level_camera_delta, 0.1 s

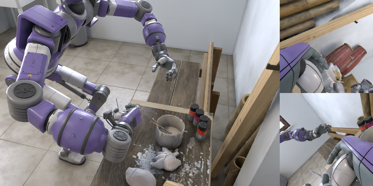R -70 582 634, -48 33 81, 87 5 50, 14, tips 17 26 106, 17 68 108, 7 44 74, -10 40 66. L 93 581 866, -50 0 -87, -87 0 50, 50, tips 15 -14 124, 21 -79 125, 4 -79 125, -12 -79 121. Camera 942, 0 63 78, 100 0 0

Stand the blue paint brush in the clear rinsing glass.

R514476477500500500501t500500500i500500500m500500500r500500500 L500500500500500500501t500500500i500501500m500500500r500500500
